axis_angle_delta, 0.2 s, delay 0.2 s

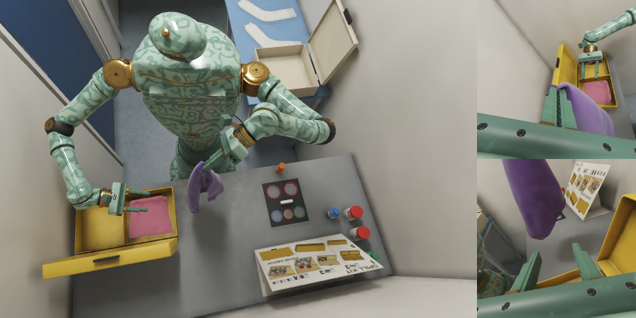R 473 -154 265, 0 93 -38, 100 1 1, 50. L 431 88 554, 50 -74 -46, -78 -14 -61, 2. Base. Camera 704 123 1304, -37 6 -93, 0 100 7

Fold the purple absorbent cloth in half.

right position: 0.0 0.0 0.0
left position: 0.0 0.0 0.0; rotation: 0.20 -0.66 -0.73 0.1; gripper: 0.0
